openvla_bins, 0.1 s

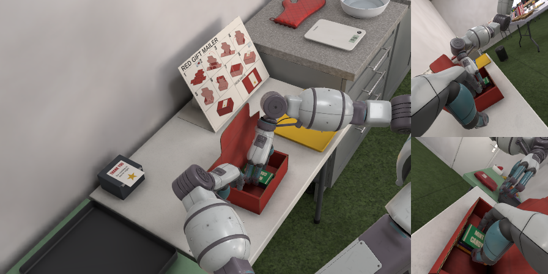R 184 126 1706, 1 69 72, -52 62 -59, 50, tips 20 22 153, 29 93 154, 6 93 154. L 79 180 1526, 17 60 78, -51 74 -45, 59, tips 21 -18 153, 30 -98 154, 6 -98 155. Base. Camera 1338, -8 -72 -69

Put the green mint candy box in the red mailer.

128 128 128 128 128 128 110 128 126 128 128 129 128 128 129 128 128 128 128 128 128 128 128 128 128 128 128 128 128 128 128 128 128 128 128
